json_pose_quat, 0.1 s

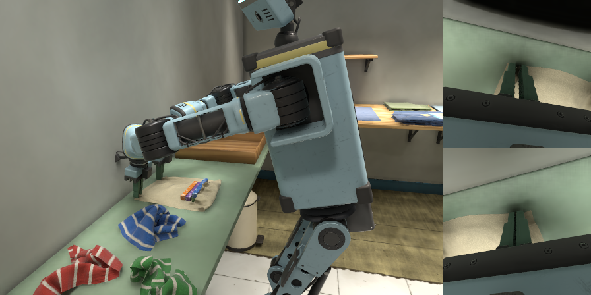R 570 -93 16, 17 2 -99, 0 -100 -2, 2. L 578 67 17, 17 0 -99, -1 -100 0, 8. Base. Camera -40 988 548, 28 -90 -32, -96 -28 -3
{"right": {"position": [0.570, -0.093, 0.016], "rotation": [0.009, -0.997, 0.002, -0.083], "gripper": 0.002}, "left": {"position": [0.578, 0.067, 0.017], "rotation": [0.000, -0.996, 0.004, -0.086], "gripper": 0.008}, "base": [0.000, 0.000, 0.000]}

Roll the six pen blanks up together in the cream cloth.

{"right": {"position": [0.570, -0.098, 0.016], "gripper": 0.033}, "left": {"position": [0.578, 0.072, 0.018], "gripper": 0.034}}
